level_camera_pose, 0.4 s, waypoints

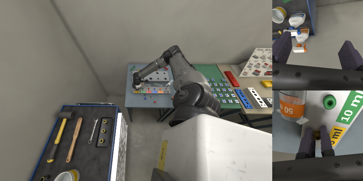R 8 791 490, 0 100 0, 42 0 -91, 14. L -326 246 -470, 0 100 0, -32 0 -95, 94. Base. Head -71 60. Camera 824, 0 86 51, 100 0 0
R502698372500600500542500409014 L419561132500600500468500405094 B500500500 E500500

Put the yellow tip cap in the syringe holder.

R502698373500600500542500409024 L419561133 E501500
